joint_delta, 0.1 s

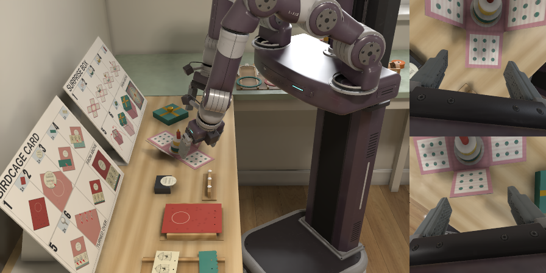R joints -1 -11 74 106 153 12 12, 348 -162 890, 35 10 -93, 28 -96 0, 94. L joints -15 53 3 108 78 26 36, 441 -11 868, 4 -45 -89, -99 -10 0, 94. Torso joints 739. Base. Camera 947 994 1592, -40 -75 -52, -88 48 -3

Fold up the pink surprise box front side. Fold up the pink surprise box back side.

R613607376548292537514501 L475485552507665468409500
